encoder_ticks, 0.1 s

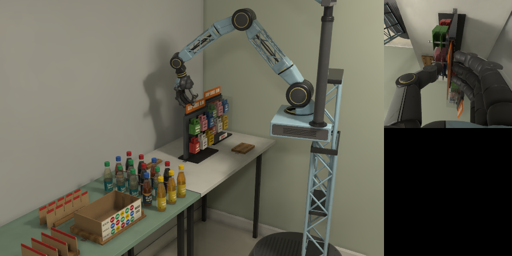R joints 2 36 0 92 -16 63 22, 730 -85 1169, -17 -23 -96, 96 -26 -11, 20, tips 0 -23 176, 30 20 178, 0 20 178, -30 20 178. Torso joints 663. Base. Camera -190 2467 1901, 32 -90 -31, -94 -33 0
2068,2455,2051,3096,1868,2762,2293,20,0,-23,176,30,20,178,0,20,178,-30,20,178,663,0,0,2048

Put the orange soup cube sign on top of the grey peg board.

2068,2433,2051,3088,1872,2792,2284,20,0,-23,176,30,20,178,0,20,178,-30,20,178,663,0,0,2048
